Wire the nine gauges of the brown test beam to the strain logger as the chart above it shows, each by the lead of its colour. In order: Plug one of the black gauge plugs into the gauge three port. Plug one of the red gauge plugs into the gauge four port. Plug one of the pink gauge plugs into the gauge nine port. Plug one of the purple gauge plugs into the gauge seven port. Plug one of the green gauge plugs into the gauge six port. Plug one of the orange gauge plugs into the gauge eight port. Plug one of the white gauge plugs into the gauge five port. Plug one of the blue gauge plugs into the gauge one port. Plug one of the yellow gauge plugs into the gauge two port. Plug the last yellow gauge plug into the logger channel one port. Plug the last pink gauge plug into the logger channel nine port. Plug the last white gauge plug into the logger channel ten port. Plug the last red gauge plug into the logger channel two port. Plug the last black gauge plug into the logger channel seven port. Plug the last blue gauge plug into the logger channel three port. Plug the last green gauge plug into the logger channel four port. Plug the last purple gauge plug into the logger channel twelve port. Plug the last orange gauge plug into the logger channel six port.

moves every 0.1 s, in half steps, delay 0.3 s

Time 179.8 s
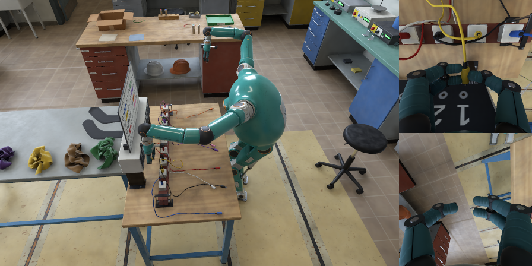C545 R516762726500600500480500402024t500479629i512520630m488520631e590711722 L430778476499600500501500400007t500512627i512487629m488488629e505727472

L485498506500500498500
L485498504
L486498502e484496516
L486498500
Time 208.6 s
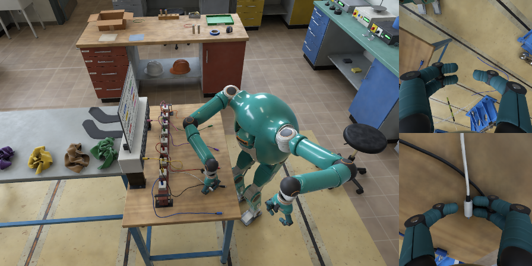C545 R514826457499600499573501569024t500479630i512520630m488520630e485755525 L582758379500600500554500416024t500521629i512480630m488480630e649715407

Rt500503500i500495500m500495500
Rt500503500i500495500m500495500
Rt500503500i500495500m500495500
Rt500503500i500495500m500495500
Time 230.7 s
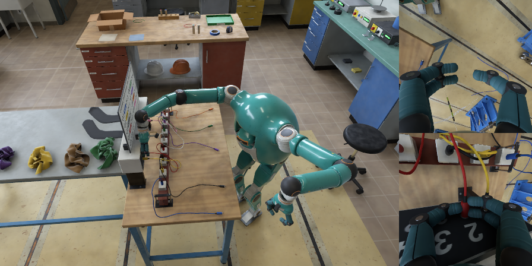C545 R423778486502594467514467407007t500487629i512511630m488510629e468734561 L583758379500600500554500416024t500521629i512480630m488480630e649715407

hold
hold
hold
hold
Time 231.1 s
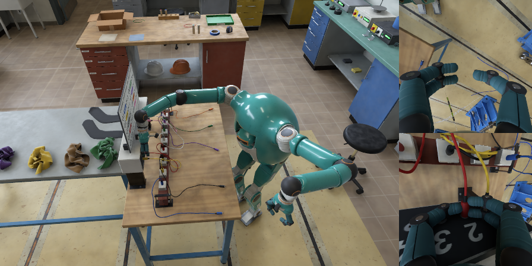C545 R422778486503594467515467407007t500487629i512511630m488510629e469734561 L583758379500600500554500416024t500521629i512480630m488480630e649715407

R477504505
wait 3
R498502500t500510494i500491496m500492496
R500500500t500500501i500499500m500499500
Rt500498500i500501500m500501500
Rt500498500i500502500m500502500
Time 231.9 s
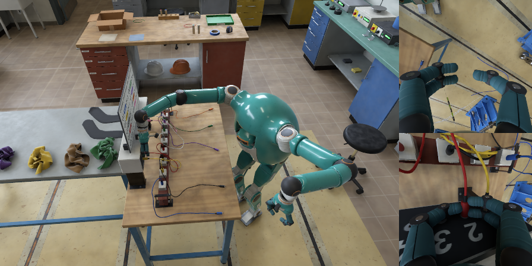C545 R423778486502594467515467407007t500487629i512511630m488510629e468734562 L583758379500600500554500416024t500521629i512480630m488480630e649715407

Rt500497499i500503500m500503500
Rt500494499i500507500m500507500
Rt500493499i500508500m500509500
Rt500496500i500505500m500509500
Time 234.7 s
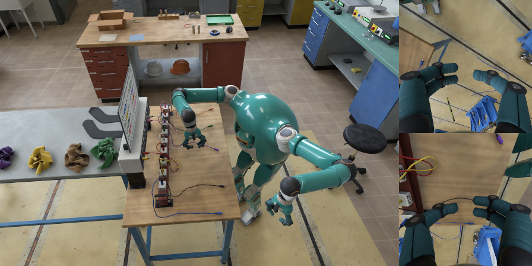C545 R497770490512599502593488535024t500479629i512520631m488520631e469730557 L582757379500600500554500416024t500521629i512480630m488480630e649715407

R557546497495438505500
R555546499495440505500
R551548499495438505500e508522473
R547548498494438503500
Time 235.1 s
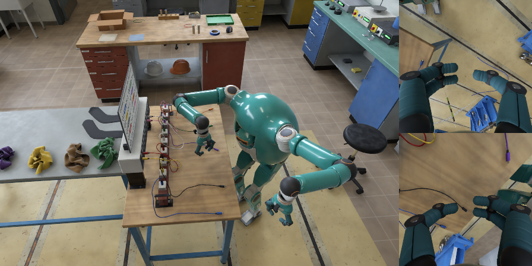C545 R510780489505600504566493575024t500479629i512520631m488520631e471737550 L582758379500600500554500416024t500521629i512480630m488480630e649715407

R541544497494444501500
R534542499496452501500
R526540499498466502500
R518540500498482502500
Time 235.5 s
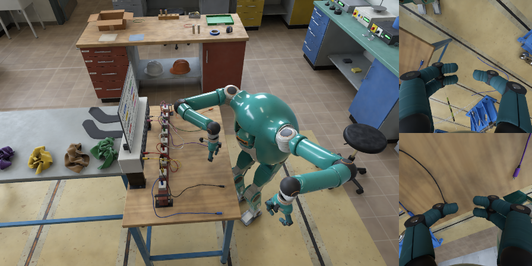C545 R520789489501600502530498595024t500479629i512520631m488520631e472741545 L582758379500600500554500416024t500521629i512480630m488480630e649715407

R508524499
hold
R500500500
hold
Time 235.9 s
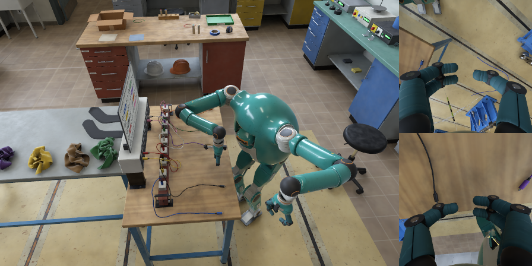C545 R526799489500600500503500600024t500479629i512520631m488520631e474747542 L582758379500600500554500416024t500521629i512480630m488480630e649715407

hold
B500502500
B502507500
B504514500
B506521501
B507526501
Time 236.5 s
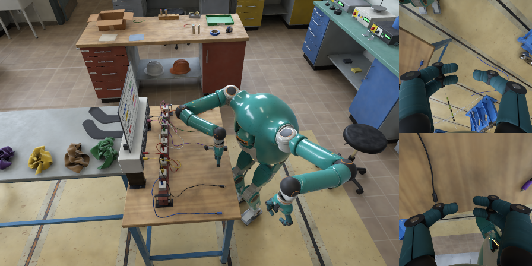C545 R526799488500600499503501600024t500479629i512520631m488520631e474747541 L582757378500600500554500416024t500521629i512480630m488480630e649715406

B508530500
B508532500
B508532501
B508530501
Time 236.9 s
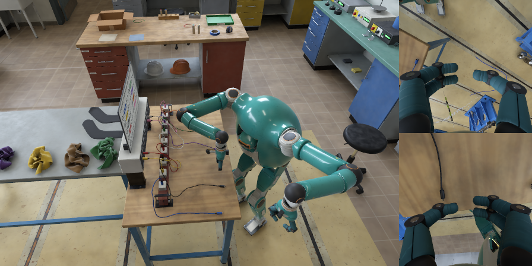C545 R529799479500600499503501600024t500479629i512520631m488520631e478747530 L586758368500600500554500416024t500521629i512480630m488480630e653715395

B507526500
B505520500
B504514500
hold
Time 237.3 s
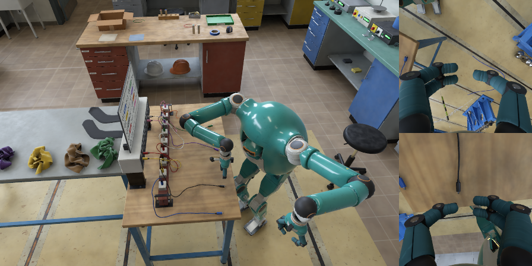C545 R534799465500600500503500600024t500479629i512520631m488520631e482747517 L591758355500600500554500416024t500521629i512480630m488480630e658715382

hold
hold
hold
hold
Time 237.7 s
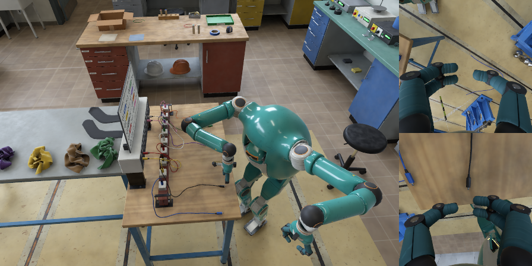C545 R536799460500600500503500600024t500479629i512520631m488520631e484747513 L593758349500600501554501416024t500521629i512480630m488480630e659715379

hold
hold
hold
R494516503500502500500
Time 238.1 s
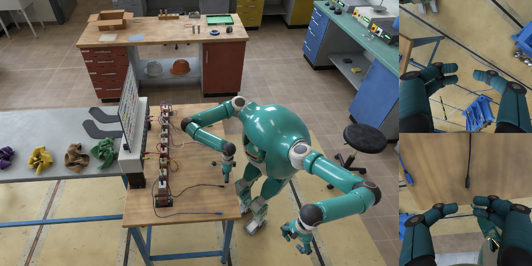C545 R536799460500600499503501600024t500479629i512520631m488520631e484747513 L593758350500600500554500416024t500521629i512480630m488480630e659715379

R487536504500504500500
R483554508500506500500
R481562508500506500500
R485568506500508500500
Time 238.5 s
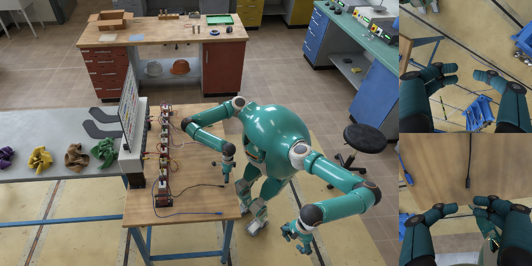C545 R535802461500600500504500600024t500479629i512520631m488520631e483749515 L593758350500600500554500416024t500521629i512480630m488480630e659715379

R494568503500510500500
R498556502
R498540500
R500530500
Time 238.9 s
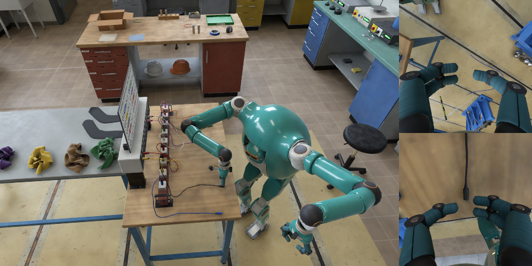C545 R532816462500600500510500600024t500479629i512520631m488520631e483758519 L592758350500600500554500416024t500521629i512480630m488480630e659715379

R500522500
R500518500
R500514500
R500508500
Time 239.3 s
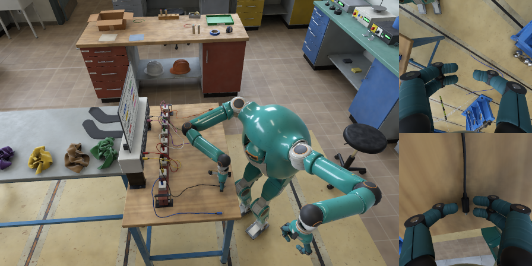C545 R532824462500600500511500599024t500479629i512520631m488520631e484762520 L592758350500600500554500416024t500521629i512480630m488480630e659715379

hold
Ri500500501
hold
hold
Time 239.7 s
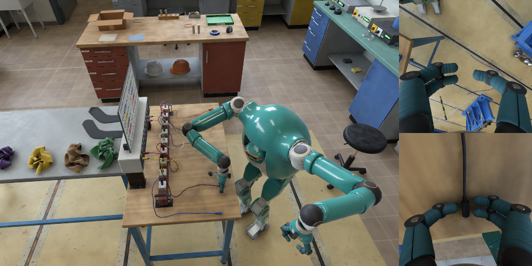C545 R532826462500600500511500599024t500479629i512520630m488520630e484763520 L593758350500600500554500416024t500521629i512480630m488480630e659715379

Rt500504501i500496501m500496501
hold
Ri500496501m500496501
Rt500503500i500495500m500495500
Rt500503500i500495500m500495500
Rt500503500i500495500
Rt500503500i500496500m500496500
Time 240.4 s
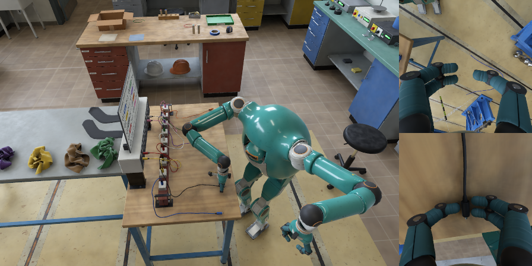C545 R531826462500600500511500599016t500483630i512517630m488516630e484763520 L593758350500600500554500416024t500521629i512480630m488480630e659715379

Rt500502498i500498499m500498499
Rt500509494i500493496m500492496
Rt500516488i500487492m500487492
Rt500517488i500486492m500486492
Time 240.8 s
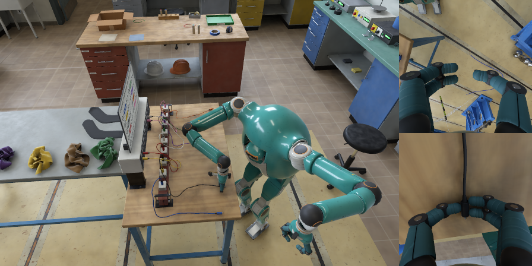C545 R531826462500600499511501599011t500485630i512513630m488512630e484763520 L593758350500600500554500416024t500521629i512480630m488480630e659715379

Rt500517489i500485492m500485492
Rt500517490
hold
hold
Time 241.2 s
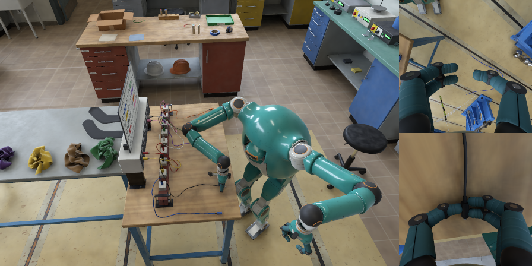C545 R532827462500600500511500599007t500487627i512512629m488511629e484763520 L593758350500600500554500416024t500521629i512480630m488480630e659715379

R500478500
R498452502500502500500
R491418505500508500500
R487396510500518500500
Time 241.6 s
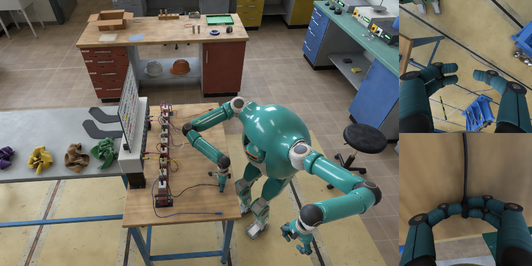C545 R531827462500600500511500599007t500487627i512512629m488511629e484763520 L593758350500600500554500416024t500521629i512480630m488480630e659715379

R480398515500536500500
R473408519500552500500
R469420522500558498500
R469430524500560498500
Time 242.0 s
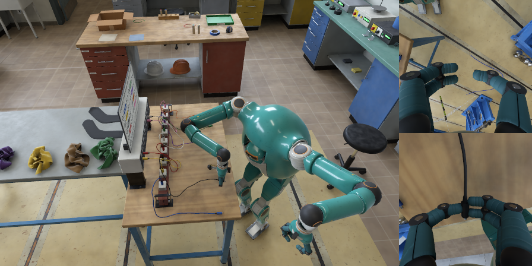C545 R530810463500600499518501598007t500487628i512512629m488511629e482754521 L593758350500600500554500416024t500521629i512480630m488480630e659715379

R467440524502560500500
R465446524502560500500
R462448525500560500500e494460542
R460454527500560498500e496462546
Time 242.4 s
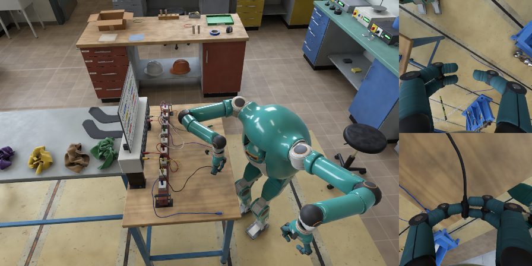C545 R522790469500600499562501579007t500487628i512512629m488511629e478741529 L592758350500600500554500416024t500521629i512480630m488480630e659715379

R458458531500560498500e497466550
R455464534502558500500
R449464538502558500500
R444466541500560500500
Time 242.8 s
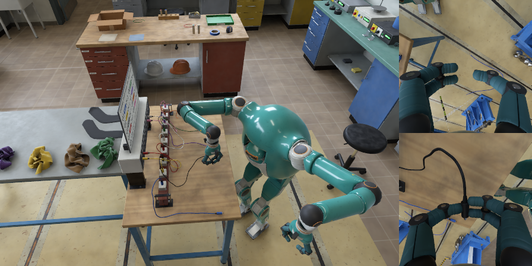C545 R514779474500600500591500542007t500487628i512512629m488511629e477733540 L593758350500600500554500416024t500521629i512480630m488480630e659715379

R442472545500560500500
R439474546500558500500
R433476550500558500500
R426478557500560500500
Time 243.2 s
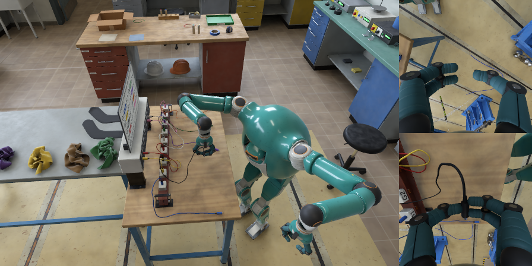C545 R504772482500600500600500503007t500487628i512512629m488511629e478729550 L592758350500600500554500416024t500521629i512480630m488480630e659715379

R421482562502560500500e521482567
R417484566502558500500e526482566
R412488567500556500500
R408490570500554500500
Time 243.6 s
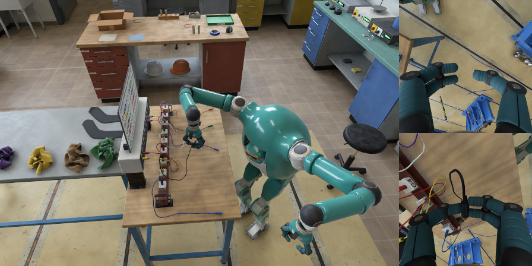C545 R487766495500600500588500453007t500487628i512512629m488511629e482725569 L592758350500600500554500416024t500521629i512480630m488480630e659715379

R405496574500554500500
R406498572500552500500t500516490i500484491m500485491
R406502570502550500500
R406508568502550502500
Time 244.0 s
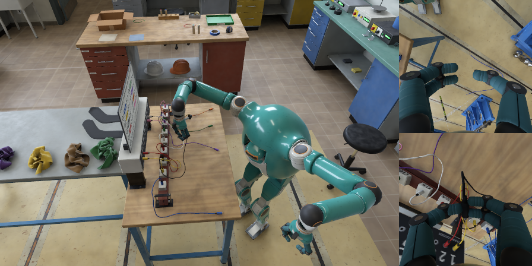C545 R470764508501600500565500424007t500487628i512512629m488511629e486723579 L593758350500600500554500416024t500521629i512480630m488480630e659715379

R404518566500548502500
R407528562500540502500e497506496
R418540552502524502500e489512489
R430548537e488518484
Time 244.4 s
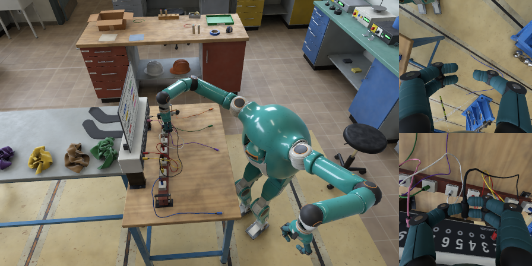C545 R446765526501600500525500403007t500487628i512511629m488511629e489724584 L592758350500600500554500416024t500521629i512480630m488480630e659715379

R451550520e488516484
R469546508
R486528502t500515492i500486492m500486492
Rt500511494i500488493m500489494
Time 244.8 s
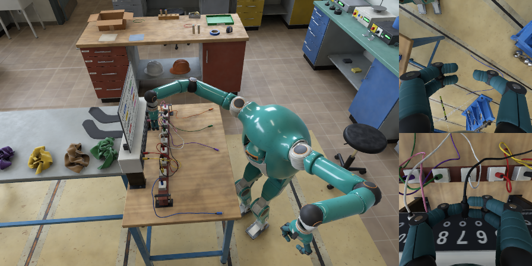C545 R429774537501600500510500400007t500487628i512511629m488511629e487727581 L592758350500600500554500416024t500521629i512480630m488480630e659715379

Rt500511495i500489494
Rt500511494
Rt500512493m500490495
hold
